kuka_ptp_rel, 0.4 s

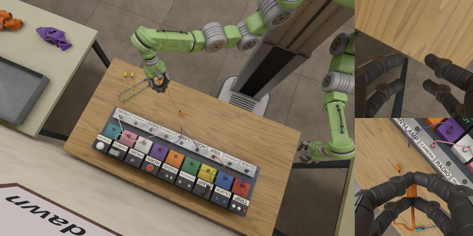R joints 51 27 68 21 104 -165 77, 488 -522 344, 27 34 -90, 77 -63 -1, 0, tips 18 -4 145, 18 5 146, -18 6 146, -18 -12 147. L joints 10 -30 90 45 48 -132 67, 463 262 167, 1 0 -100, -88 -47 0, 24, tips 18 20 147, 18 -20 146, -18 -20 146, -18 20 147. Torso joints 786. Base. Camera 802 -303 1237, -23 -10 -97, -40 92 0

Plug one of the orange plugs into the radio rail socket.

R: PTP_REL {A1 -1.78, A2 6.90, A3 -16.21, A4 5.93, A5 -10.46, A6 -0.03, A7 -18.29}
L: PTP_REL {A1 0.05, A2 -0.03, A3 0.01, A4 0.02, A5 0.01, A6 0.01, A7 -0.05}
